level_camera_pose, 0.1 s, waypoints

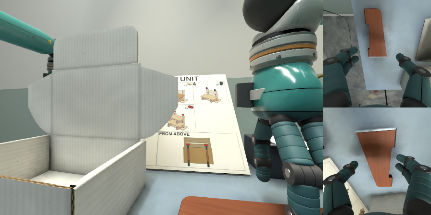R 142 99 156, 0 100 -1, -33 0 -94, 88, tips 0 -54 145, 12 52 147, -12 52 147. L -395 9 489, 0 100 -1, 96 0 -29, 88, tips 0 53 145, 12 -52 147, -12 -52 147. Base. Camera 150, 0 -1 100, 100 0 0
R536525289500600499467500406088t500500500i500500500m500500500 L401502372500600499596500471088t500500500i500500500m500500500 B500500500

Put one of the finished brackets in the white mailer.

R535525289500600499467500406089t500499500 L403522376500600500596500472088
